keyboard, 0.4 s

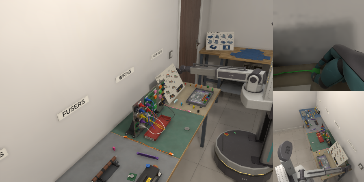R 303 1090 2232, -51 74 -44, -61 5 79, 0, tips 16 33 122, 16 61 122, 7 32 74, -8 28 67, -17 30 59. Base. Camera 1964, -3 47 88, 100 6 0

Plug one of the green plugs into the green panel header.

> d31 r30 w27 i1 j1 middle 0 1 -1 ring 0 1 -1
